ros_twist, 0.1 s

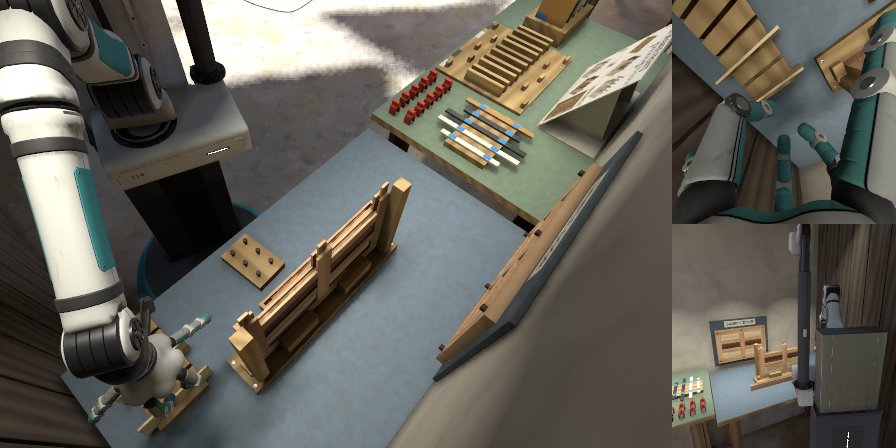R 614 -103 195, 0 0 -100, 93 37 0, 38, tips 0 -27 146, 113 -36 129, 16 21 147, -16 22 147, -112 -36 129. Base. Camera 845 70 934, -46 27 -85, 44 89 5

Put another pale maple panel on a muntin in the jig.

twist: {linear: {x: -0.011, y: -0.079, z: -0.161}, angular: {x: 0.00, y: 0.00, z: 0.00}}
gripper: {position: 0.038}
thumb: {thumb_x: 0.000, thumb_y: 0.000, thumb_z: 0.000}
index: {index_x: 0.000, index_y: 0.000, index_z: 0.000}
middle: {middle_x: 0.000, middle_y: 0.000, middle_z: 0.000}
ring: {ring_x: 0.000, ring_y: 0.000, ring_z: 0.000}
little: {little_x: 0.000, little_y: 0.000, little_z: 0.000}
cmd_vel: {linear: {x: 0.000, y: 0.000}, angular: {z: 0.00}}
